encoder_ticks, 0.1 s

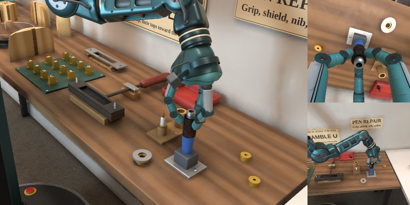R joints 9 27 76 -26 -72 -138, 568 -126 128, 0 0 -100, -64 76 0, 24, tips 0 -20 153, 18 10 153, -18 10 153. Torso joints 771. Base. Camera 622 -767 507, -18 86 -48, 97 23 5
2153,2354,2907,1750,1231,478,24,0,-20,153,18,10,153,-18,10,153,771,0,0,2048

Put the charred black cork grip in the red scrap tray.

2153,2353,2907,1750,1232,478,9,0,-10,148,5,3,146,-5,3,146,771,0,0,2048
